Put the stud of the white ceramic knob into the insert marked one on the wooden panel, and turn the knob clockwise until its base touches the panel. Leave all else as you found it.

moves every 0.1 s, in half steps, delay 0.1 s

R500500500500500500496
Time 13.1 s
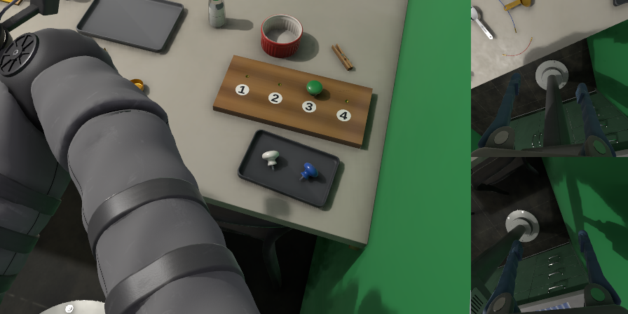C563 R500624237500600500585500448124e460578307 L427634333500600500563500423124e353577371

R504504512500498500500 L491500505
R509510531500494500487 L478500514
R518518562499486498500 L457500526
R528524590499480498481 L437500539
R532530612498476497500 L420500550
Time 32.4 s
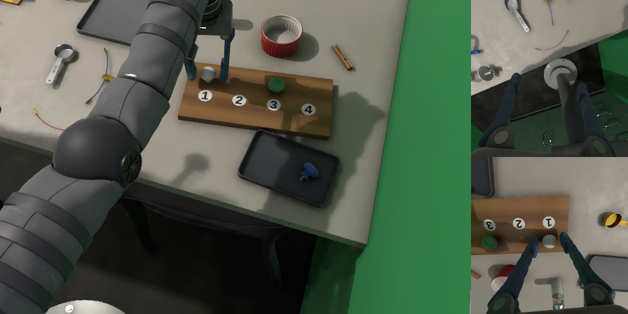C563 R485671387500600500401500485047e457614309 L397634351500600500563500423124e318579378

R500500500500364500500e498500501
R502500499500364500500
R500500500500364500500
R500500500500366500500
R500500500500366500500
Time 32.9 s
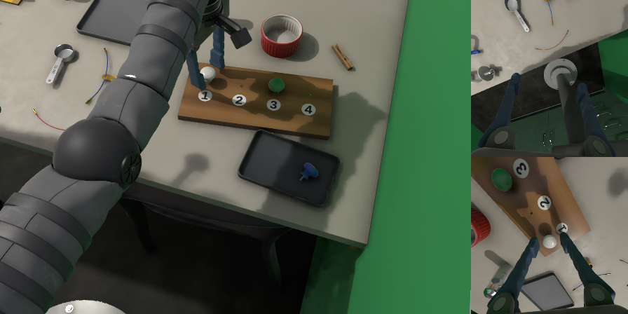C563 R485671387500600500459500409047e457615308 L397634351500600500563500423124e318579378

R500500500498390501500
R500500500500432500500
R500500500500470500500
hold
hold
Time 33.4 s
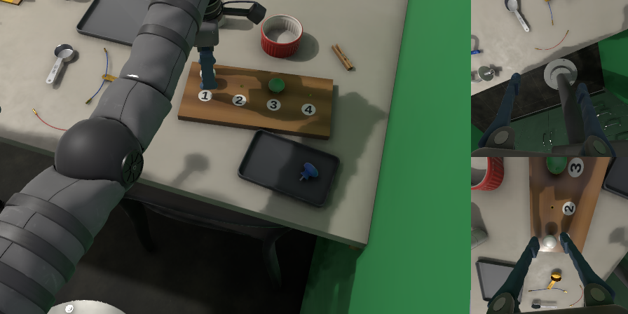C563 R485671387500600500508500400047e458615308 L397634351500600500563500423124e318579378

hold
R499500498500500500480
hold
R500500500
hold
hold
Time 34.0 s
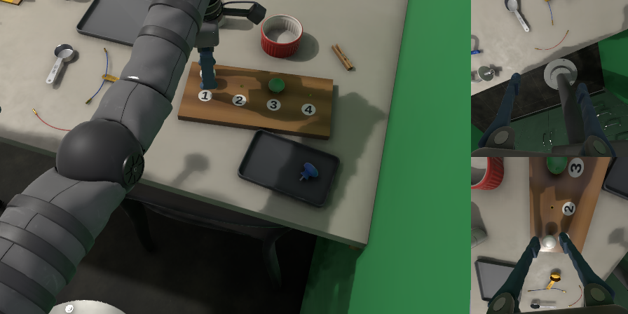C563 R485671387500600500508500400031e458615308 L397634351500600500563500423124e318579378

hold
R500500500500508500500
R500500500500546500495
R500500500500590500500
R500500500500622500500
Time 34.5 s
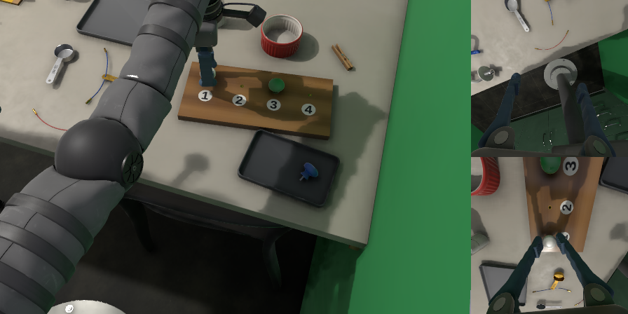C563 R485671387500600500486500401030e457615308 L397634351500600500563500423124e318579378

R500500500500634500500
R500500500500638500500
R500500500500638500500
R500500500500638500500
R500500500500638500500
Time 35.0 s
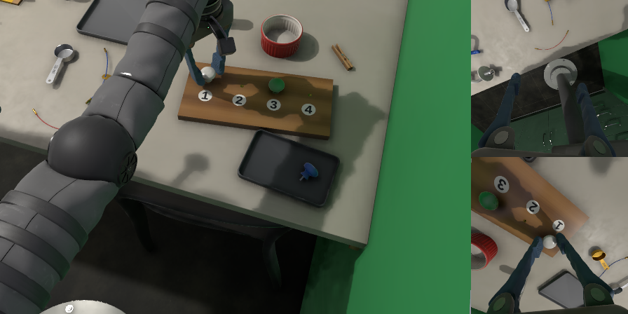C563 R485671387500600500409500459030e455615309 L397634351500600500563500423124e318579378

R500500500500638500500
R500500500500640500500
R500500500500640500500
R500502500500638500500
R500502500500638500500
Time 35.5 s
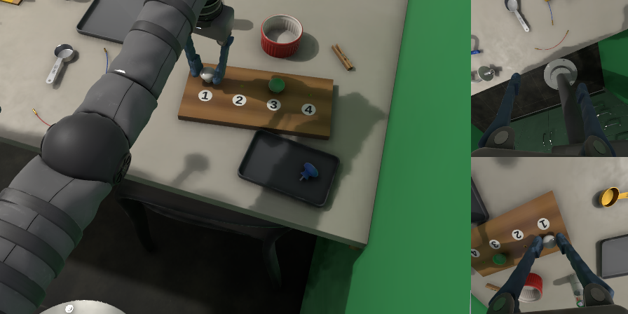C563 R485671387500600500418500557030e453614310 L397634351500600500563500423124e318579378

R500502500500638500500
R500502500500640500500e500502500
R500502500500640500500
R500502500500638500500
R500502500500638500500
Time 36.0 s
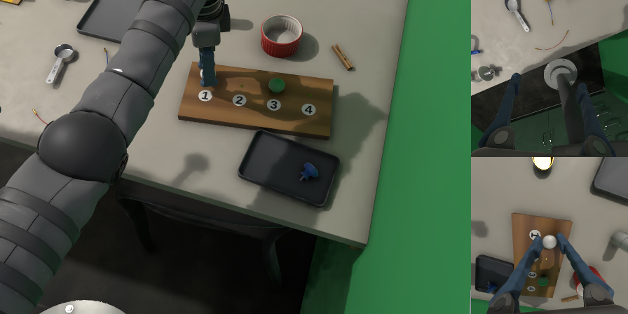C563 R485672387500600500507500600030e453614310 L397634351500600500563500423124e318579378

R500502500500638500500
R500502500500640500500
R500502500500640500500
R500502500500638500500
R500502500500638500500
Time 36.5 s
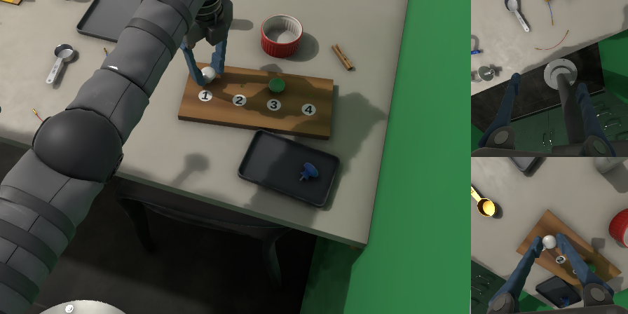C563 R485672387500600500589500546030e451614311 L397634351500600500563500423124e318579378

R500502500500638500500
R500502500500638500500
R500504500500638500500e502504499
R500504500500640500500
R500504500500632500500
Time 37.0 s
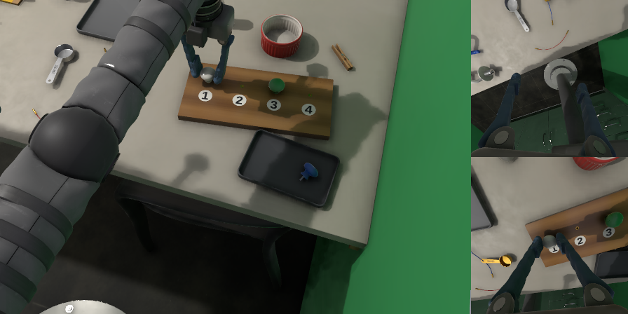C563 R485672387500600500585500448030e451613311 L397634351500600500563500423124e318579378

R500504500500594500500
hold
hold
R500504500500504500500
hold
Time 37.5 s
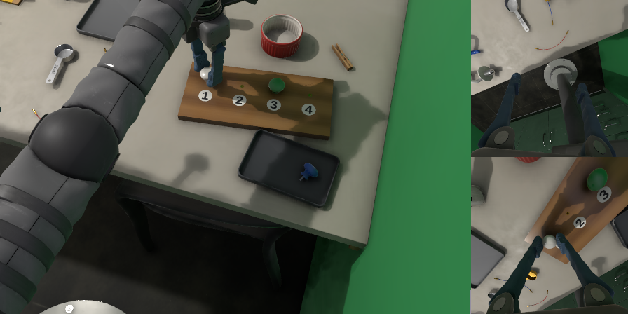C563 R485672387500600500557500418030e450613311 L397634351500600500563500423124e318579378

hold
hold
R500504500500498500513
hold
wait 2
R498498501
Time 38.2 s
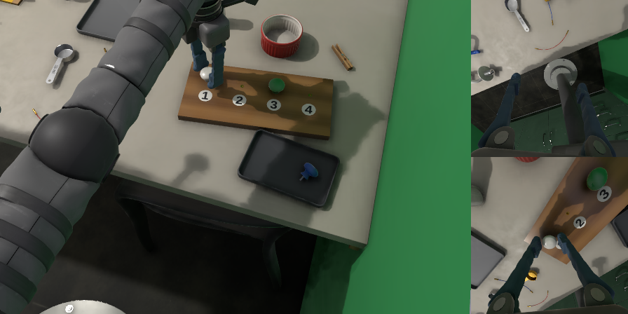C563 R485672387500600500557500418043e450614311 L397634351500600500563500423124e318579378

hold
R500498500500476500500
R500500500500432500500
R500500500500390500500
R500500500500368500500
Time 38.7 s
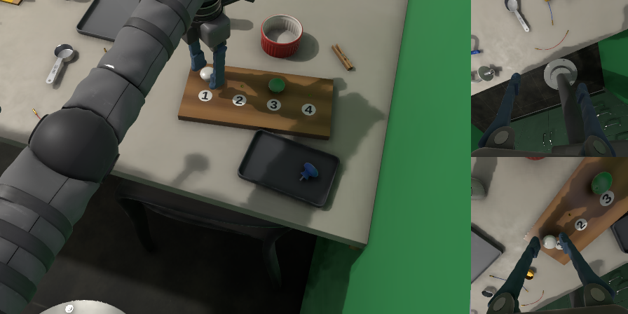C563 R485672387500600500574500432043e450614311 L397634351500600500563500423124e318579378

R500498500500362500500
R502500499500360500500
R500500500500360500500
R500500500500360500500e510500497
R500500500500360500500
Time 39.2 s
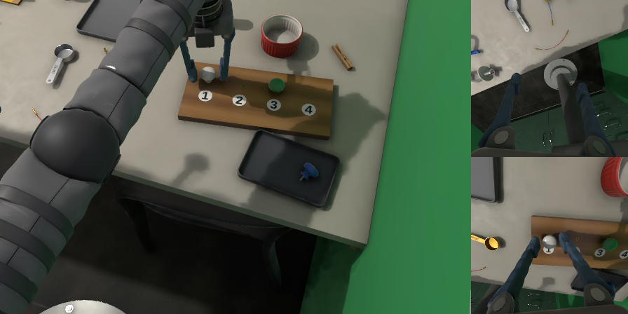C563 R485672387500600500596500527043e451614311 L397634351500600500563500423124e318579378

R500500500500360500500
R500500500500360500500
R500498500500360500500
R500498500500360500500
R500500500500360500500
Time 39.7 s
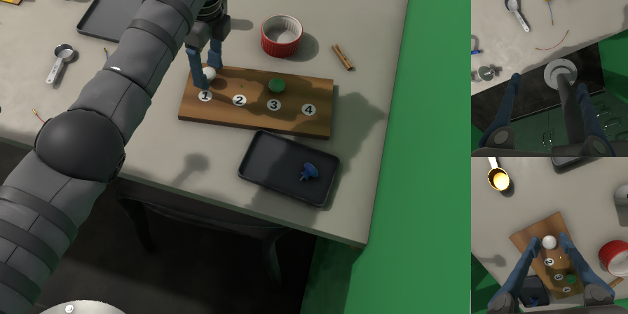C563 R485672387500600500525500597043e452614311 L397634351500600500563500423124e318579378

R500500500500360500500
R500500500500360500500e509508495
R500500500500360500500
R500500500500360500500
R500500500501360502500
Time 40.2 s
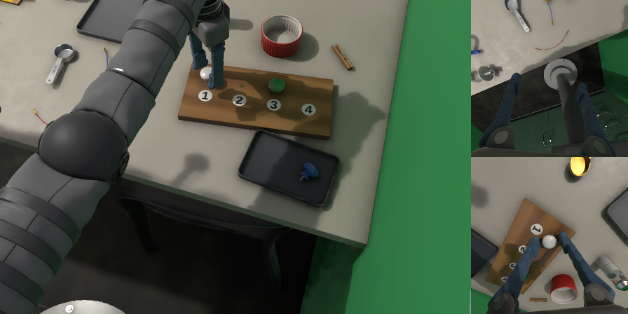C563 R485672387500600499429501571043e454614310 L397634351500600500563500423124e318579378

R500500500501360502500
R502500499500360500500
R500500500500360500500
R500500500500360500500
R500500500500360500500
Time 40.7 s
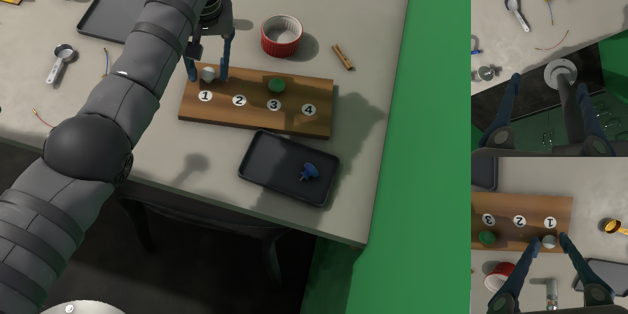C563 R485672387500600500403500475043e455615310 L397634351500600500563500423124e318579378

R498500501500360500500
R500498500500360500500e513498495
R500498500500360500500
R502500499500360500500
R499500498498386501500
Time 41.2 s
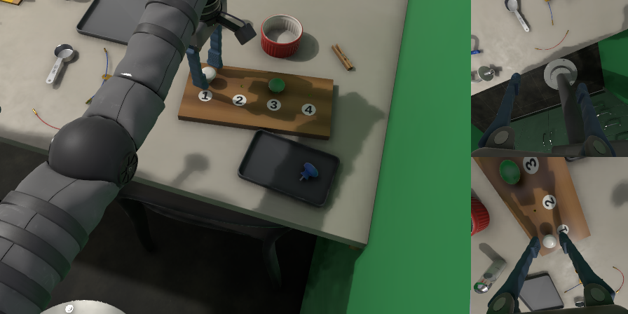C563 R485671387501600500472500404043e457615309 L397634351500600500563500423124e318579378

R500500500498430501500
hold
hold
R500500500500498500484
R500500500
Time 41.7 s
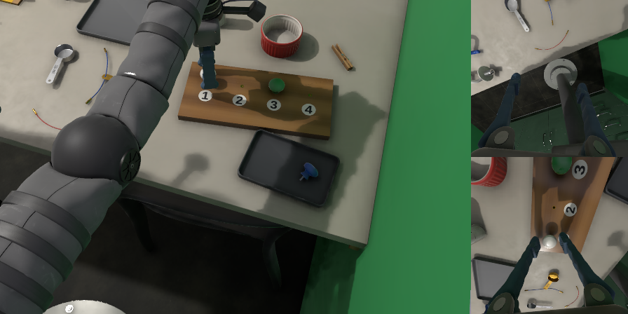C563 R485671387500600500513500401043e457614309 L397634351500600500563500423124e318579378

hold
hold
hold
hold
R500500500500526500500
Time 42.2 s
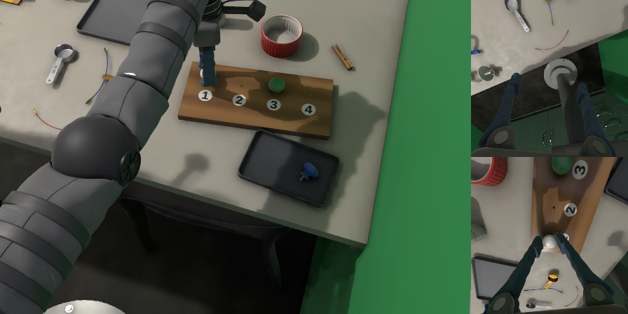C563 R485671387500600500514500401031e457614309 L397634351500600500563500423124e318579378

R500500500500570500495
R500502500500608500500
R500502500500630500500
R500502500500636500500
R500502500500640500500
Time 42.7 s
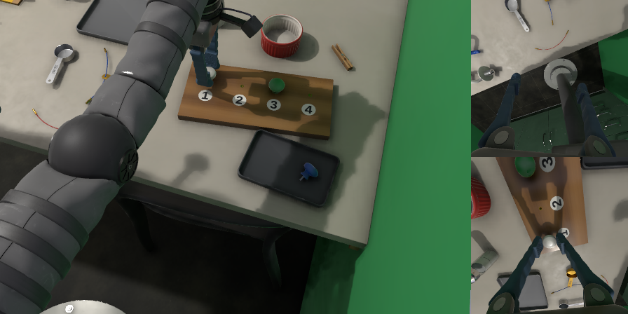C563 R485671387500600500453500412030e456614309 L397634351500600500563500423124e318579378

R500502500500640500500
R500502500500640500500
R500502500500640500500
R500502500500640500500
R500502500500640500500e499510498
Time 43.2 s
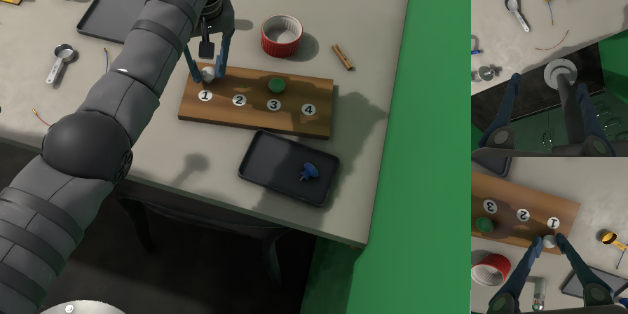C563 R485671387500600500400500495030e454613310 L397634351500600500563500423124e318578378

R500502500500638500500
R500502500500638500500
R500502500500640500500
R500502500500640500500
R500502500500640500500
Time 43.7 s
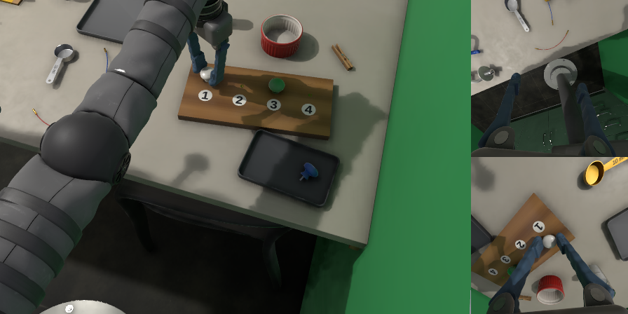C563 R485671387500600500445500583030e453614310 L397634351500600500563500423124e318579378

R500502500500640500500
R500504500500640500500
R500504500500640500500
R500504500500638500500
R500504500500638500500
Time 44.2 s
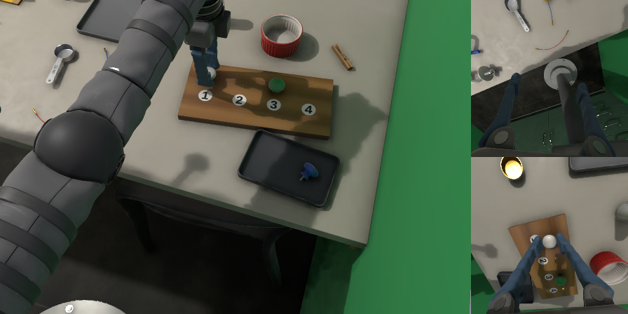C563 R485672387500600500544500590030e451614311 L397634351500600500563500423124e318579378

R500504500500640500500e502500499
R500504500500640500500
R500504500500640500500
R500504500500640500500
R500504500500640500500
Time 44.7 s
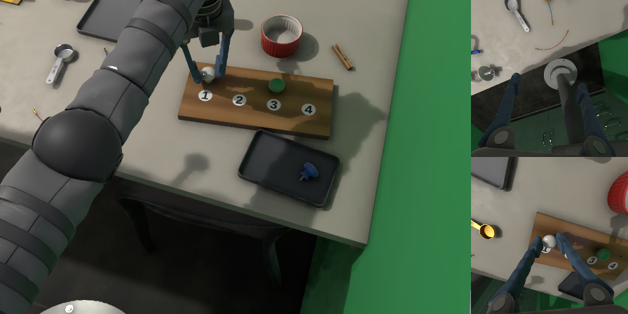C563 R485672387500600500600500509030e451614311 L397634351500600500563500423124e318579378

R500504500500640500500
R500504500500638500500
R500504500500614500500
R500504500500570500500
hold
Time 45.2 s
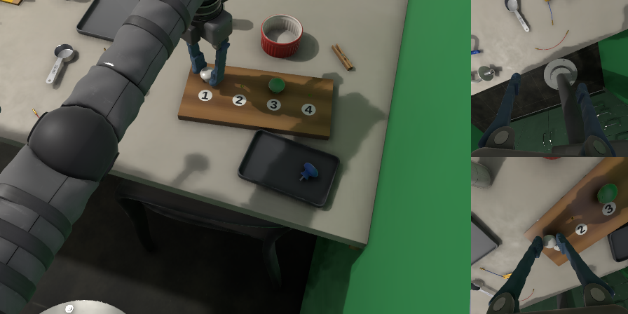C563 R485672387500600500564500423030e450613311 L397634351500600500563500423124e318578378

hold
hold
R500504500500500500500
hold
R500504500500500500512
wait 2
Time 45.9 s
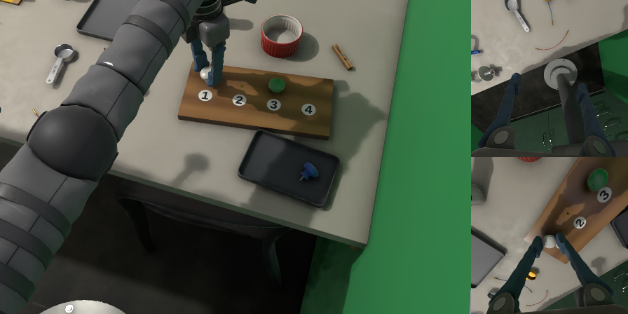C563 R485672387500600500558500418030e450613311 L397634351500600500563500423124e318579378

hold
hold
hold
R500500500500492500500
R500500500500454500500
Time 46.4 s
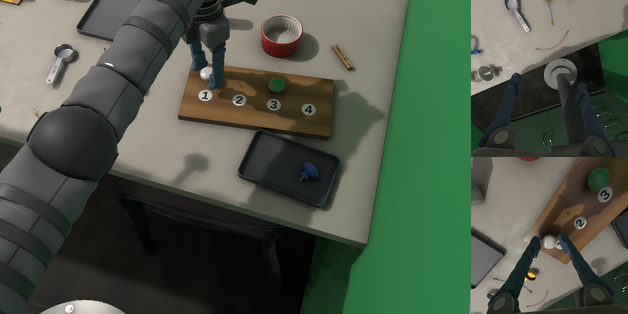C563 R485672387500600500559500419042e450613311 L397634351500600500563500423124e318579378

R500500500500408500500
R500498500500376500500
R500498500500364500500e508506497
R500500500500362500500
R500500500500362500500
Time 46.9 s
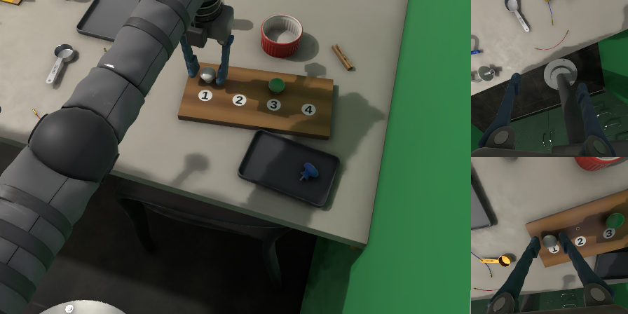C563 R485672387500600500599500488042e451614311 L397634351500600500563500423124e318579378

R500500500498360501500
R500500500500360500500
R500500500500360500500
R499500498500360500500
R500500500500360500500
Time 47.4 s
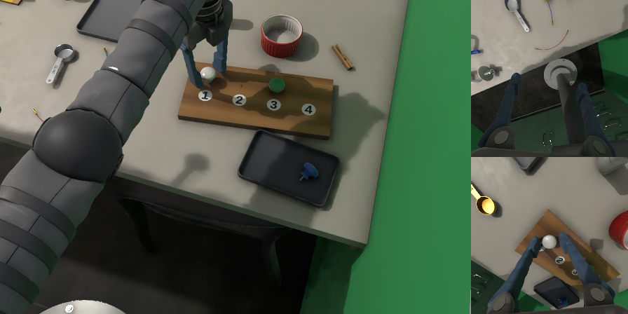C563 R485672387500600500561500579042e451614311 L397634351500600500563500423124e318579378

R500500500500360500500
R500500500500360500500e512500496
R500498500500362500500
R502500499500362500500
R500500500500360500500
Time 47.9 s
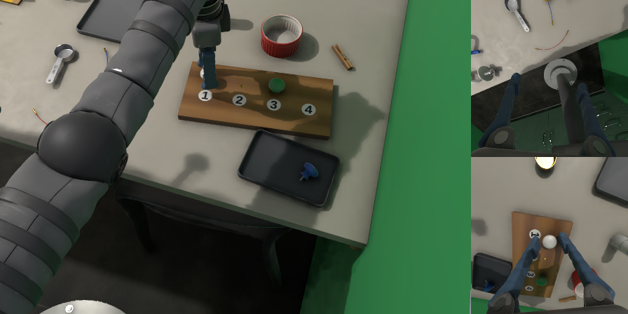C563 R485672387500600500464500593042e453614310 L397634351500600500563500423124e318579378

R498500501500360500500
R500500500500360500500
R500500500500360500500
R500500500500360500500
R500500500500360500500
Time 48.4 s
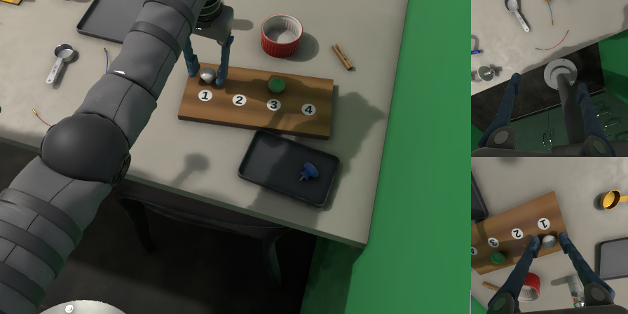C563 R485672387500600500401500516042e454615310 L397634351500600500563500423124e318579378

R500498500500362500500
R502498499500362500500e515496496
R500500500498360501500
R500500500498360501500
R500500500500360500500
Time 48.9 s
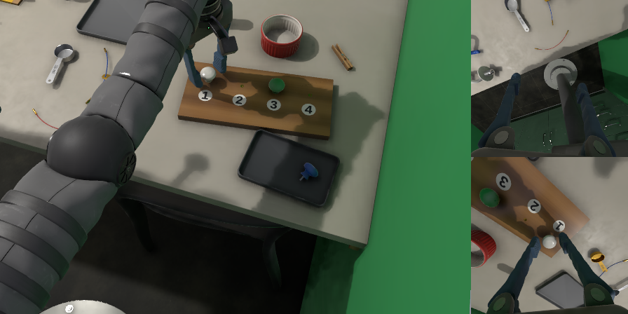C563 R485672387500600500436500423042e456614309 L397634351500600500563500423124e318579378

R500500500501362502500
R500500500500368500500
R500500500500406500500
R500500500500450500500
hold
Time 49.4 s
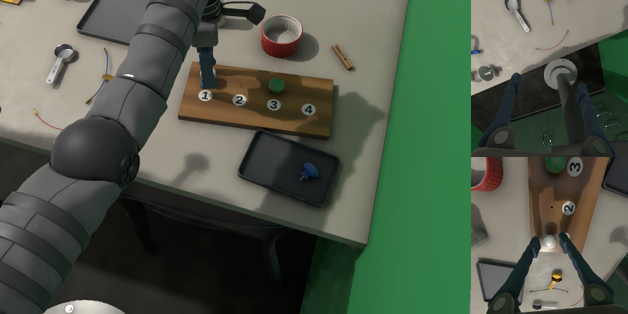C563 R485672387500600500512500401042e456615309 L397634351500600500563500423124e318579378

R500500500498496501484
hold
hold
hold
hold
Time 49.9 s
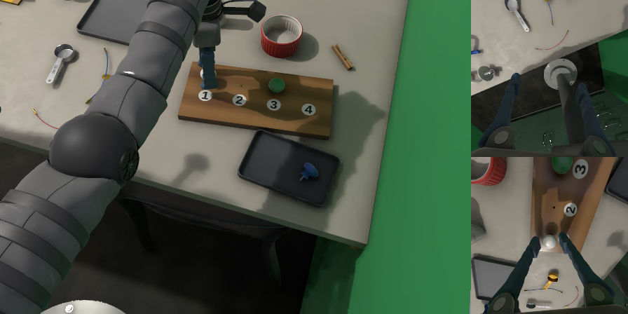C563 R485672387500600500514500401042e456613309 L397634351500600500563500423124e318579378

hold
hold
hold
R500500500500508500500
R500500500502546499496
R500500500502590499500
